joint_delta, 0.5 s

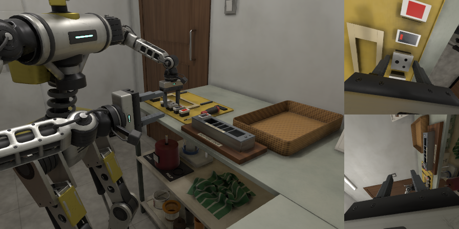R joints 17 60 -51 133 -10 2 -31, 358 -44 1029, 46 89 0, 0 0 -100, 48. L joints 99 119 -127 118 -109 67 -31, 186 489 835, 0 0 -100, -58 -82 0, 62. Torso joints 443. Base. Camera 611 -598 1246, -34 86 -37, 93 36 -2

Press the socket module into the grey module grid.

R499500500500500500500500 L498502505502501503499476 B500500500
